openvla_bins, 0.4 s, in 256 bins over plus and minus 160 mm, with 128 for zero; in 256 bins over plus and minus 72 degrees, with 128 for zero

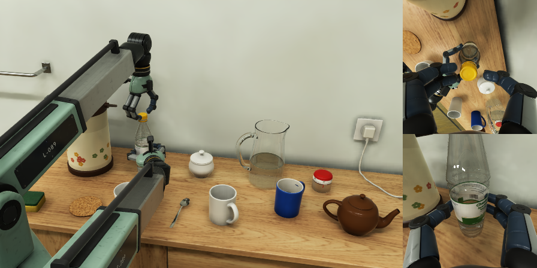R -196 57 1384, -30 -24 92, 95 -12 28, 52, tips 0 -35 144, 12 35 146, -12 35 146. L -195 -60 1334, -2 89 46, 56 -37 74, 42, tips 0 31 130, 12 -28 131, -12 -29 131. Camera 779, 2 -89 -46

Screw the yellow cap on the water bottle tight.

128 128 128 128 128 128 76 128 128 128 128 128 128 128 128 128 127 133 131 128 128 128 58 128 124 128 128 132 128 128 132 128
